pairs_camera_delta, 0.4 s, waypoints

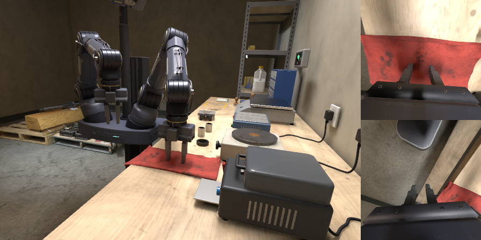R -255 2 775, -3 96 27, 98 -3 21, 24. L -15 128 685, -3 96 27, 94 12 -31, 42. Camera 321, 3 -96 -27

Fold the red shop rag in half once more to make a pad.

R: position x=+1 y=+0 z=-1 | L: position x=+1 y=+1 z=+1 rotation rx=+0.0 ry=-0.1 rz=+0.0 grip=-10
